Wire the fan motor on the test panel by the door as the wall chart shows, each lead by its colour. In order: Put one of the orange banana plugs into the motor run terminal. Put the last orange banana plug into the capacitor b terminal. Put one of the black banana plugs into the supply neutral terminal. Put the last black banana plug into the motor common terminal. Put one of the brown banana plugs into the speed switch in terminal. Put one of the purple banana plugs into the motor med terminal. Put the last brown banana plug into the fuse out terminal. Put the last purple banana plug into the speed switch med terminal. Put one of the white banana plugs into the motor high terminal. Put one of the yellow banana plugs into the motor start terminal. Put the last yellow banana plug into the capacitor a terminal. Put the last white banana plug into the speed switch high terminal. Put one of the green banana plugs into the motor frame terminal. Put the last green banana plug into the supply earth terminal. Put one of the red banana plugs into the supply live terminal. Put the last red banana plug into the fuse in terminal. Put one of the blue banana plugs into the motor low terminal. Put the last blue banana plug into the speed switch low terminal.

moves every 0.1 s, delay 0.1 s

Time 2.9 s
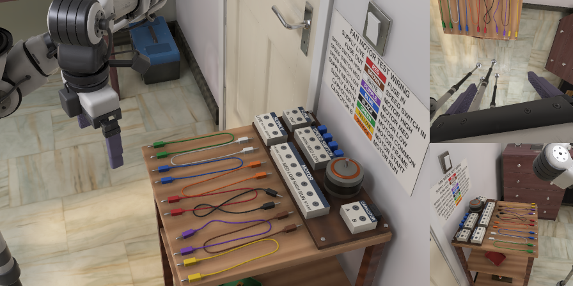C542 R453657423500600500556500417110e464632506

hold
B500497500
B502490500
B504480500
B505471500
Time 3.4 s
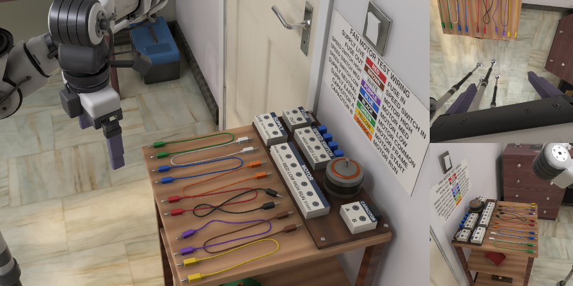C542 R454657421500600500556500417110e465632505

B506465500
B506463500
B506465500
B505470500
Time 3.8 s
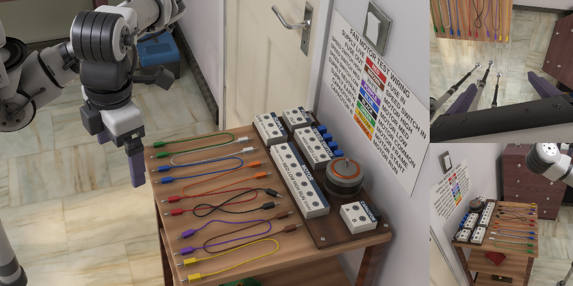C542 R464657411500600500556500417110e474632495

B504479500
B502489500
hold
hold
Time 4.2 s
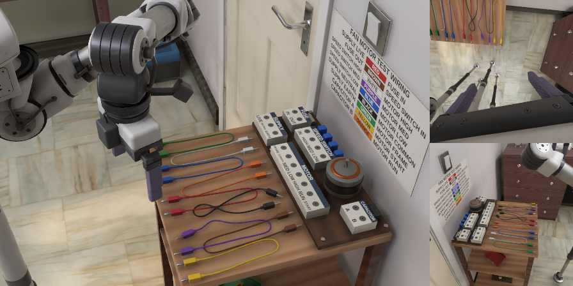C542 R470658405500600501556501417110e480632488

hold
hold
hold
hold
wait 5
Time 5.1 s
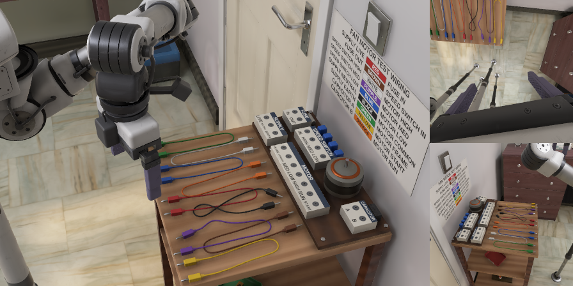C542 R469657406500600500556500417110e480632489

R505504506
R512508514
R522515526501501499500
R530520534501502498500e490509537
R536525542502504497500e486510543
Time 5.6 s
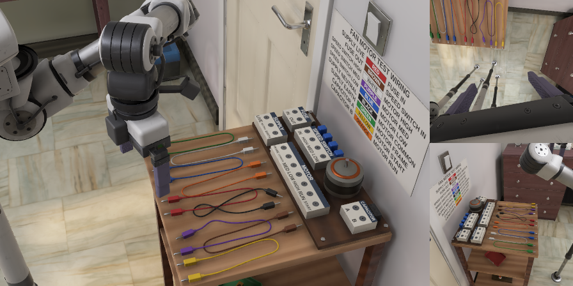C542 R475662412501600501555500416110e479636498

R538526545503505495500e481507544
R538528546503506495500e480509541
R539527546503506495500e479509538
R539527546503506495500e476505536
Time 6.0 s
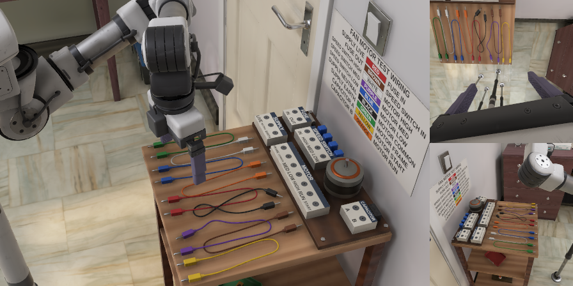C542 R489671427506600503550500413110e474639511

R539527546503505495500e478507532
R539527546503505494500
R539527546503505494500
R539528546503506494500
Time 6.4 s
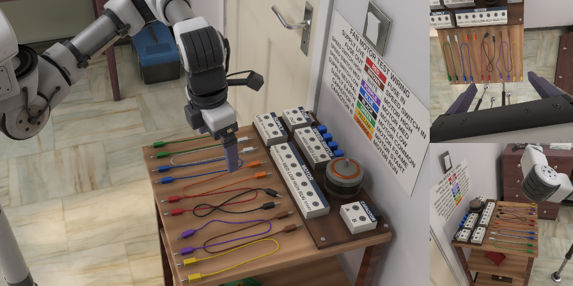C542 R506683448514599507542500409110e464645527

R539527546502506495500
R539527545502506495500
R539527545502505494500
R540527545502505494500
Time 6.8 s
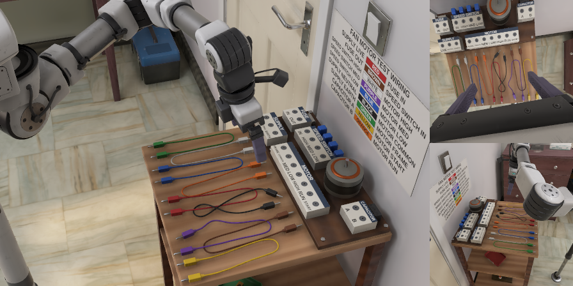C542 R522694466521598508534500406110e459654535

R539527546502505494500
R537525543502505495500
R534523539501503496500
R527517529
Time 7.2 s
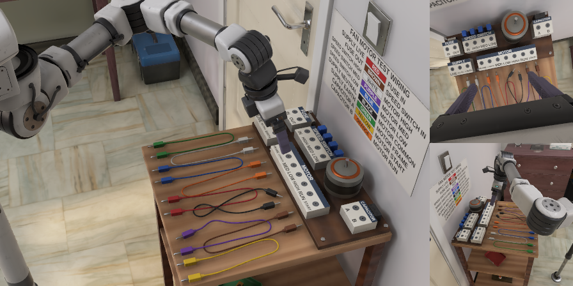C542 R536704481527596508528500404110e456659539

R518512520500501499500
R510506510
R506503506e501506500
R503501502
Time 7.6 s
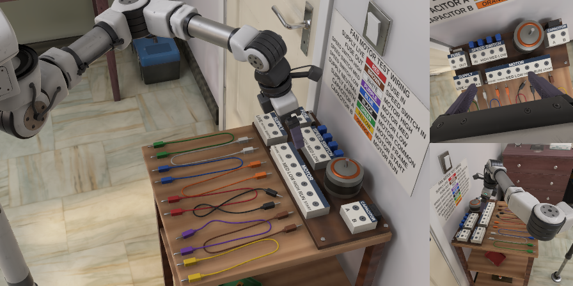C542 R544709490529595508526500404110e455663540

hold
hold
hold
R500500500
hold
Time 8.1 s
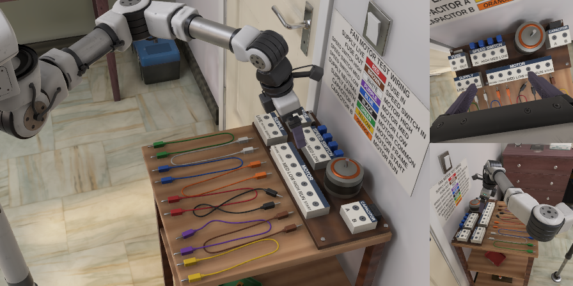C542 R545710491529595508527500404110e456664540

hold
R494501498500496501460
R489503495499490503460
R485503492497480506460
R485503491495471509500
R485503491493465511500
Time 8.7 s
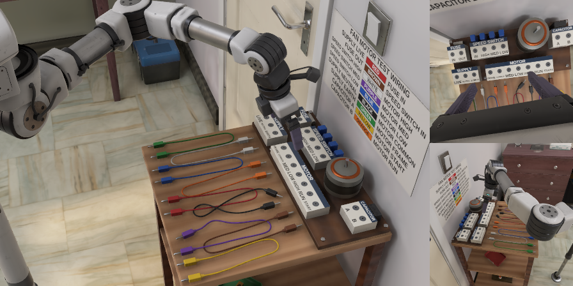C542 R541710489525596510539500408110e456663539

R487503491491463511460
R488503492489461510460
R488502492487460509460
R488502493486460507469
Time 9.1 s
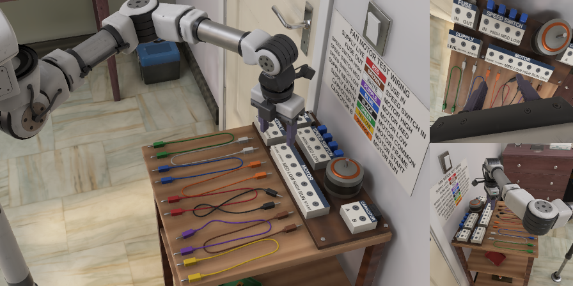C542 R536711486506600507579500438055e461664536

R488502494486461505500
R489503494486461503500e484518513
R489503495486461501500e479520516
R489503495485460499500
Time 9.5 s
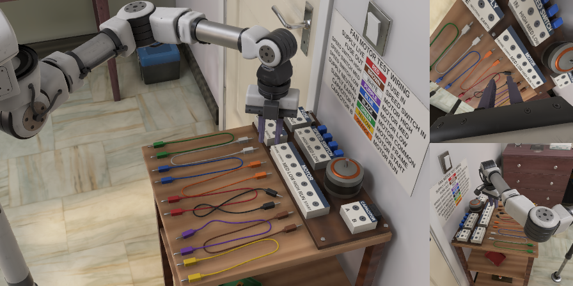C542 R531712483500599486600500495024e455671540

R489503496486460497500
R489504496486460495500
R489505497487461493500
R489506498488461491500e459524516
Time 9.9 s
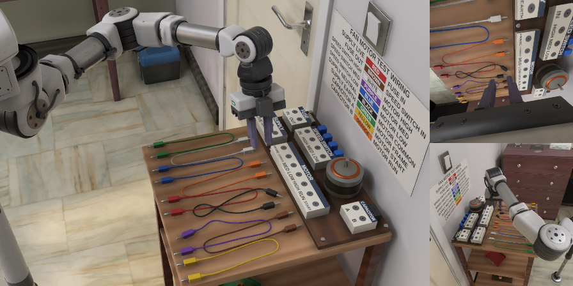C542 R526714482517594471587499549024e441679548

R489507498489461490500e462522512
R489508498491460489500e465522509
R490509499492460488500e471522505
R490511499494460487500e481521501
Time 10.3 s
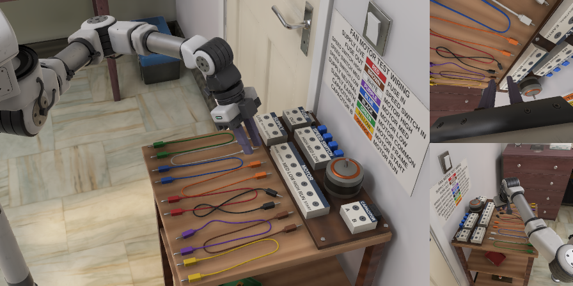C542 R522717481545586475550499587024e427688553

R491512499496461487500e493524497
R492513500499461486500e507526492
R493514500500461485500
R494518500501463486500
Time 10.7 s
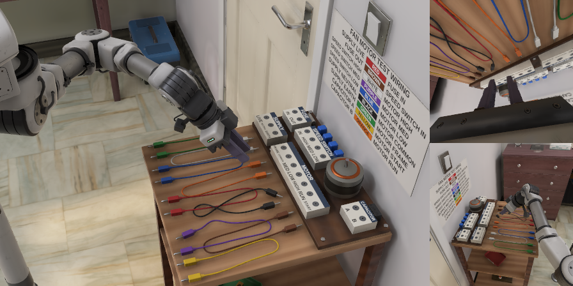C542 R518722481567574502498499600024e428698550

R495521500502468489500e537508484
R497520500502480493500e529492491
R499516501e515486498
R500510501e503494500
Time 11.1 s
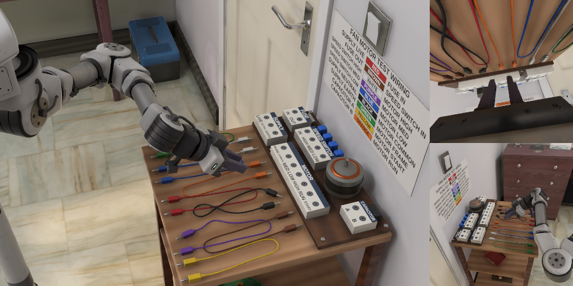C542 R516728480571565527464500593024e437700546

hold
hold
hold
hold
R504501502
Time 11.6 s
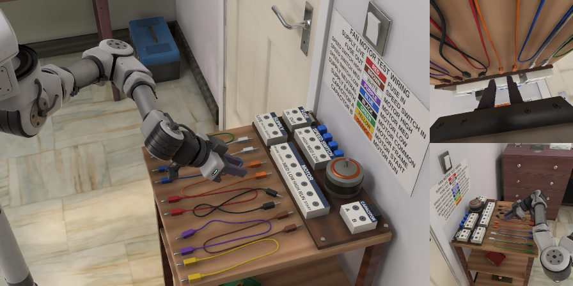C542 R516731480571565528463500593024e438698546

R510503504500502500500
R519506508500505500500
R525510510500508500500
R526515510500509500500
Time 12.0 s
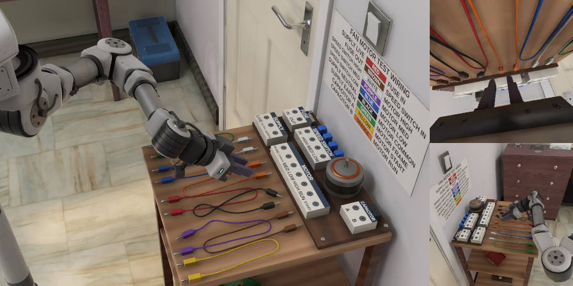C542 R521732482572565526466500594024e437698547

R521519507500508500500
R512517504500505500500
R504514501
R500509500
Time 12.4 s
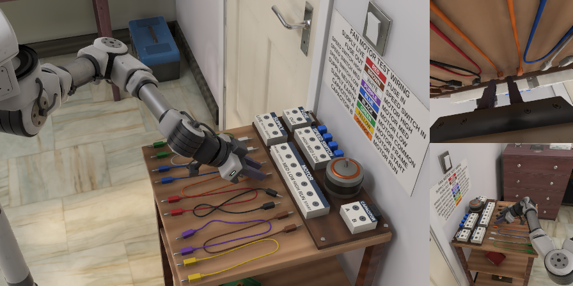C542 R528739485574565519475500597024e434698548

R500506500
hold
hold
hold
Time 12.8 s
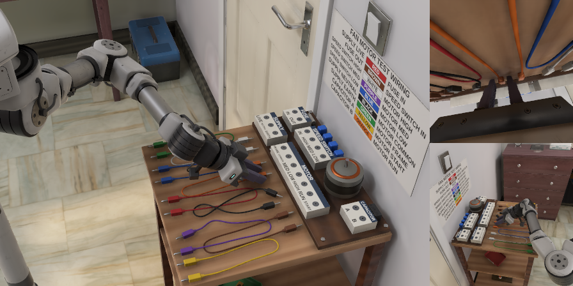C542 R529741485574565519475500597024e433699548

R500501500
R500502500
hold
hold
hold
R501501500
R502500501500500500476
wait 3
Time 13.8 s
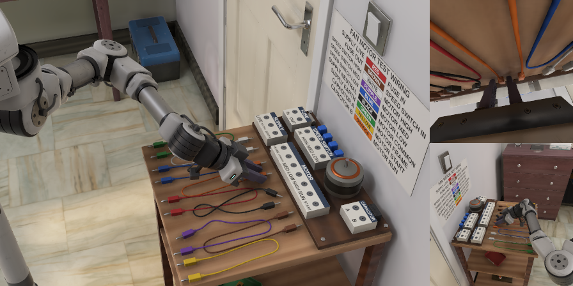C542 R529741485574564519475500597016e433699548

hold
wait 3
R500491500e502492502
R500481500500502501500
R501471502499511506500
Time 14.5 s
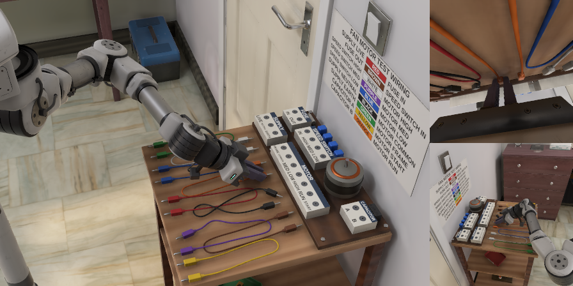C542 R529741485574565519475500597010e434699548

R501467504499521511500
R501469507499529515500
R502475506500534517500
R505479504502537518500
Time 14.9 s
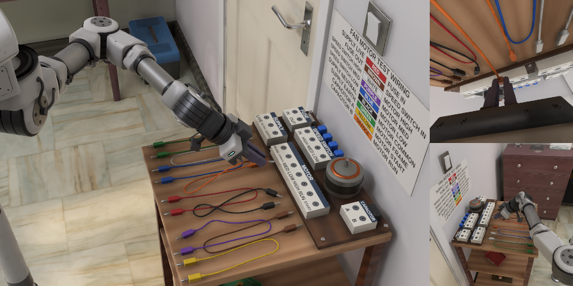C542 R529729486567574502499498600010e430683553

R507480503504537518500
R509481500506537518500e527476490
R510483497508537517500
R512486494510538515500
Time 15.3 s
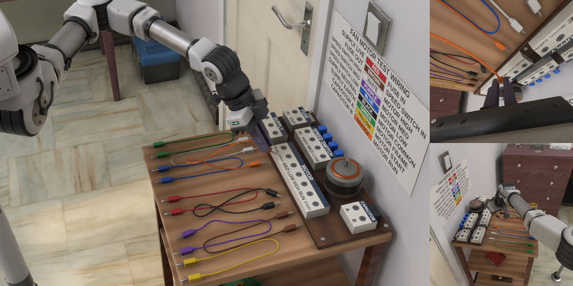C542 R532720488538590477553499585010e437664550

R513487493513538513500
R514489491515537512500
R515490489516537510500
R515493488517537508500
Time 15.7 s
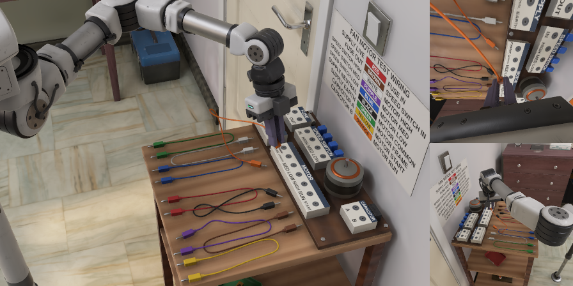C542 R537715486513597480585500553010e451659542

R515494487518537505500
R515495486519537502500
R514497485519537500500
R514498484519537498500
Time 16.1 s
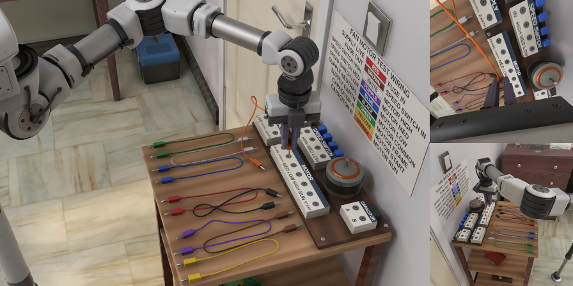C542 R544713480500600505600500498010e469652524

R513499483519536496500
R511499483518536493500
R510500483517537491500
R509501484515537489500
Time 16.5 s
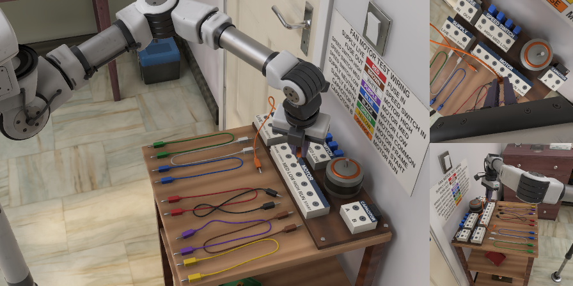C542 R548712473515595527587500450010e473647517

R508503484514537488500
R507505486512536486500
R507508485510535485500
R507516487507529487500
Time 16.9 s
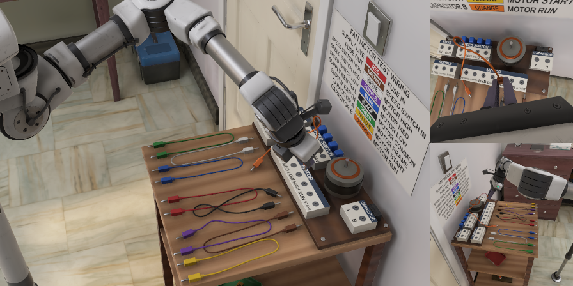C542 R552714467546584528551501414010e470644520

R506524487504521490500
R504525492501511495500
R502518496500504498500
R501508500
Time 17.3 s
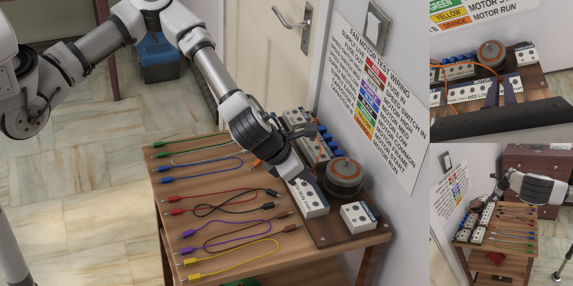C542 R554722462561577518528500404010e470649523

R500503500
hold
hold
hold
R500504501
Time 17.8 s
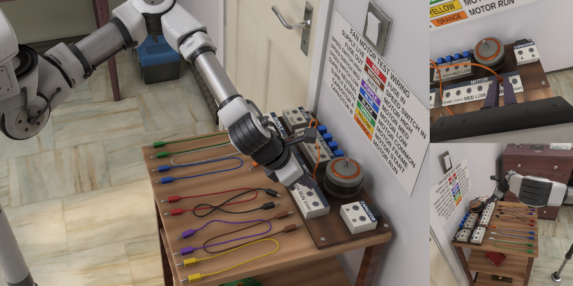C542 R554723462561577518528500404010e470649523

R499508502
R499510502
R500508501
R500506500
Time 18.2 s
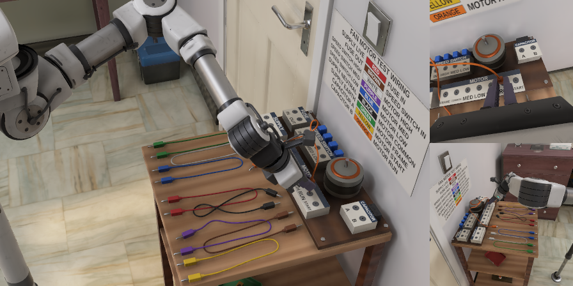C542 R553726463561577518528500404010e470651523

R500505500
R500506500
R500507500
R500505500
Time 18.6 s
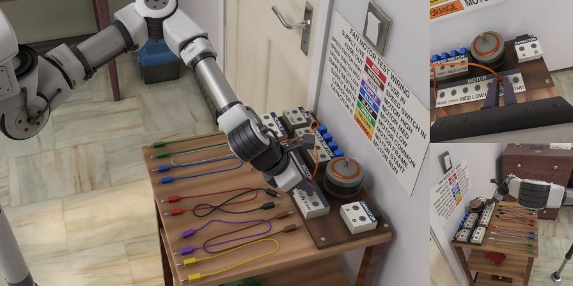C542 R554728463562577518528500404010e470652523

hold
hold
R500505500
R500509500
R500512500500500501500
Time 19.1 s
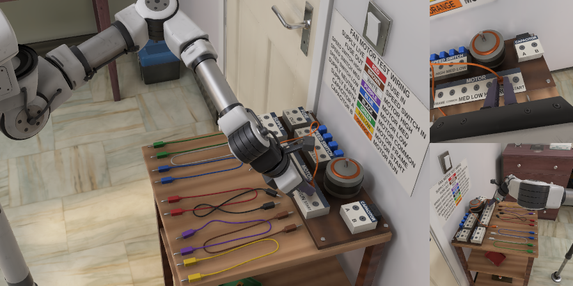C542 R554730463562577518528500404010e471654523

R500511500
R500511501
R500511501499500503500
hold
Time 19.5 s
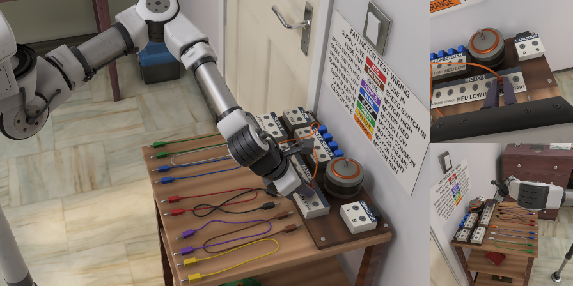C542 R554731463562576518528500404010e471654522

hold
hold
R500506500500500502500
R500502500500500502510
R500501500500500502507
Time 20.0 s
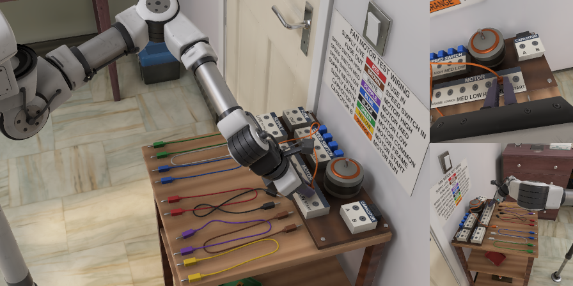C542 R554731463562576519528501404010e471654522

hold
hold
hold
hold
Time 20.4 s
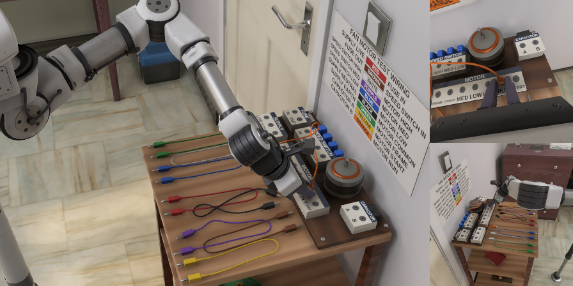C542 R554731463561577518528501404017e471654522

hold
hold
R495494499
R489487498e494494505
R477475500499500501500
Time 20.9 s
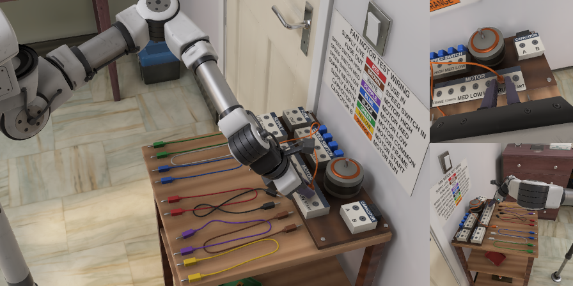C542 R552730463561577518528501404017e471653522

R467469505498500505500
R463470517496500515500
R465478529493499526507
R470488539490499533500e473496522
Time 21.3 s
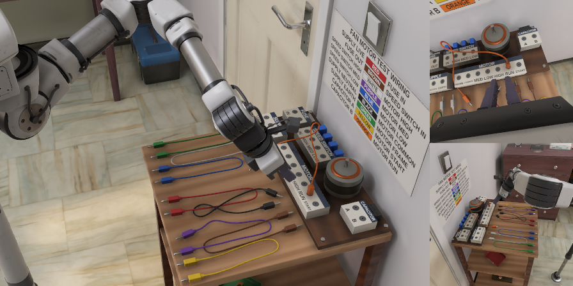C542 R540719467550585516528501404017e463645528

R474495544488500535500e481510519
R477501546488500536500e491518514
R479505545488500536500
R481514540488500535500
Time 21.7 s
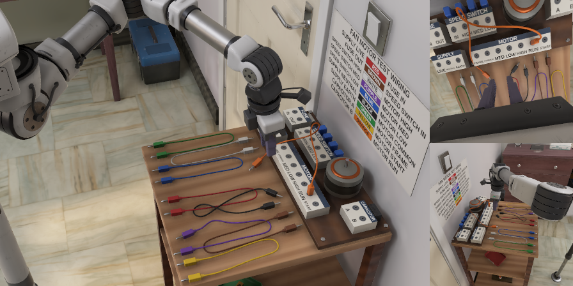C542 R529717486500600501528501404024e455648536

R484524534490500532500
R490528522493500522500
R495525511497500511500
R498518504
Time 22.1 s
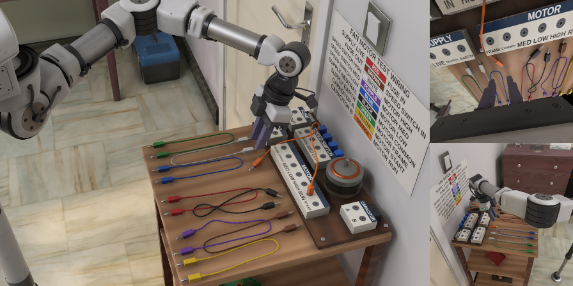C542 R525727496468594490528500404024e461659535

R500511501
R500506500
hold
hold
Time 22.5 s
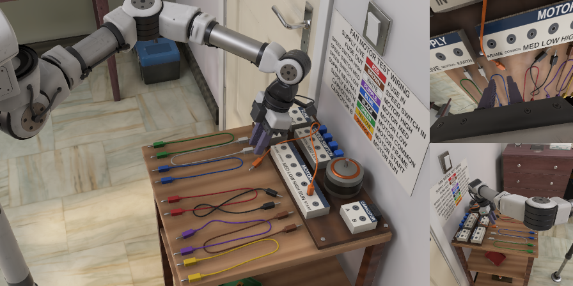C542 R525730496468594491528500404024e461661535

hold
hold
R502502501499497502500
R504505502498493505500
R506510502496485510500
